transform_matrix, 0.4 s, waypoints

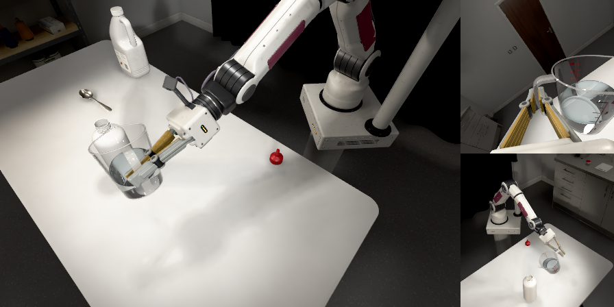R 669 511 284, 72 63 -28, 52 -76 -38, 7. Camera 500 797 691, -2 -63 -78, -100 5 -1
matrix: 0.454 0.521 0.723 0.669 -0.129 -0.764 0.632 0.511 0.882 -0.380 -0.279 0.284; gripper: 0.007

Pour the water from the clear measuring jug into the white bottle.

matrix: 0.471 0.503 0.725 0.689 -0.173 -0.753 0.635 0.498 0.865 -0.425 -0.268 0.294; gripper: 0.000
